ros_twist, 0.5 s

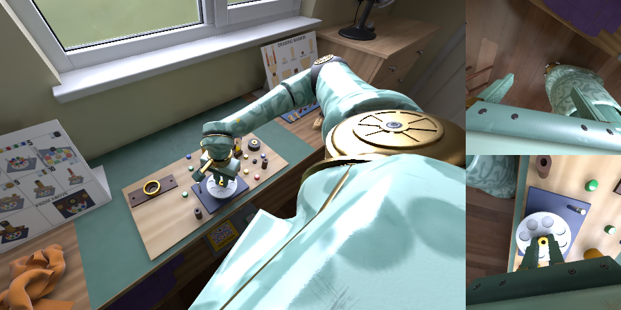R 362 -302 798, 0 0 -100, 98 22 0, 18. L 243 297 673, 0 0 -100, 0 -100 0, 110. Base. Head -52 49. Camera 131 -62 1326, 40 -52 -76, -79 -61 0

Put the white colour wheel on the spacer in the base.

right_twist: {linear: {x: 0.001, y: 0.000, z: -0.035}, angular: {x: 0.00, y: 0.00, z: 0.00}}
right_gripper: {position: 0.011}
left_twist: {linear: {x: 0.000, y: 0.000, z: 0.000}, angular: {x: 0.00, y: 0.00, z: 0.00}}
left_gripper: {position: 0.110}
cmd_vel: {linear: {x: 0.000, y: 0.000}, angular: {z: 0.000}}
head: {pan: 0.00, tilt: 0.00}
